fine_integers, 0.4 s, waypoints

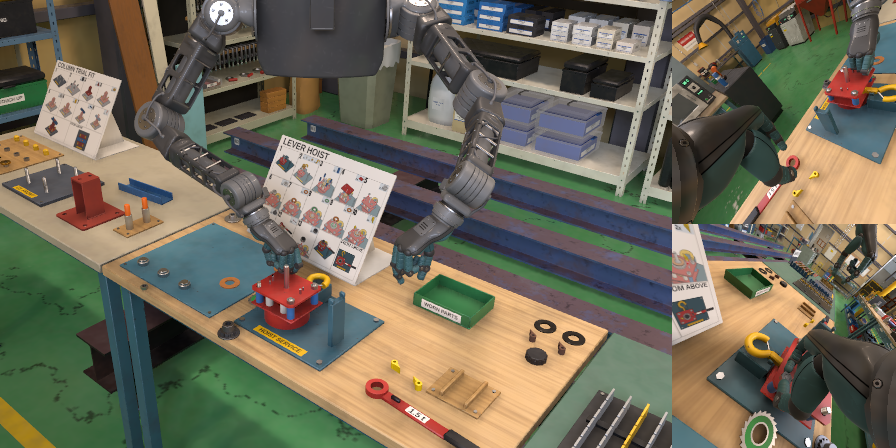R 438 -101 85, -1 0 -100, 59 81 0, 4, tips 18 34 105, 18 63 107, 7 43 70, -10 40 63. L 667 165 215, -1 0 -100, -32 95 1, 17, tips 15 -25 125, 15 -70 125, 6 -43 74, -10 -40 66. Base. Camera 1833 -68 947, -88 6 -46, 6 100 2
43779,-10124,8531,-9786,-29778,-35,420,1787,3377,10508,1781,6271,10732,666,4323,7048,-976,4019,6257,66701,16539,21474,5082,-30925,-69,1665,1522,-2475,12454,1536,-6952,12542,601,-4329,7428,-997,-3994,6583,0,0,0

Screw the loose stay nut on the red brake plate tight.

43819,-10375,8639,-21342,-23036,-179,0,1849,4051,10322,1909,5474,10435,667,4347,6546,-977,4141,5761,66729,16500,21464,5250,-30943,-128,1667,1513,-2503,12452,1508,-6886,12537,589,-4354,7391,-997,-3996,6568,-2,-8,0
